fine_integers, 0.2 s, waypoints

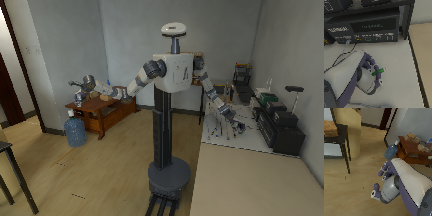R -190 -693 288, 4 -33 -94, -99 -13 0, 11, tips 17 28 106, 17 66 108, 7 43 74, -10 40 66, -21 39 59. L 506 288 48, 38 -19 -91, -45 -89 0, 0, tips 17 -37 106, 19 -55 109, 7 -45 62, -10 -43 56, -22 -41 50. Base. Camera 1029 -828 719, -75 54 -39, 59 81 -1
-19037,-69256,28758,21777,-19090,3729,1129,1730,2811,10615,1734,6564,10809,660,4317,7386,-1028,4044,6604,-2122,3927,5921,50600,28783,4754,28886,-6919,6426,0,1749,-3673,10639,1860,-5486,10859,656,-4499,6229,-1012,-4337,5578,-2184,-4137,5030,0,0,0

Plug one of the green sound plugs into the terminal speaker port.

-19071,-69234,28780,21746,-19106,3715,1161,1737,2773,10624,1763,6609,10830,659,4324,7402,-1032,4053,6557,-2086,3927,5911,51310,30266,4715,29773,-4480,6505,27,1951,-5314,9557,2255,-3828,9764,656,-4509,6234,-1044,-4277,5557,-2110,-4058,5085,3,1,1
